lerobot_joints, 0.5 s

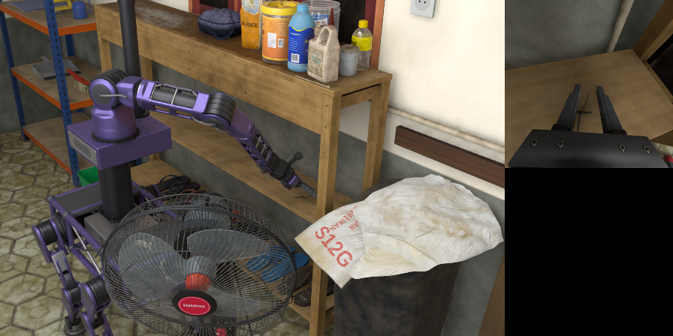R joints -33 92 40 78 8 -28 120, 333 621 604, 26 71 -66, 94 -35 0, 31. Torso joints 86. Camera 1659 -744 1676, -69 56 -46, 63 78 0
{"j1.pos": -33.4, "j2.pos": 92.1, "j3.pos": 39.8, "j4.pos": 78.4, "j5.pos": 7.6, "j6.pos": -28.0, "j7.pos": 120.4, "grip.pos": 38, "t1.pos": 85.6}

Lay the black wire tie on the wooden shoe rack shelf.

{"j1.pos": -29.0, "j2.pos": 86.2, "j3.pos": 40.5, "j4.pos": 90.3, "j5.pos": 8.2, "j6.pos": -32.6, "j7.pos": 120.1, "grip.pos": 100, "t1.pos": 85.7}
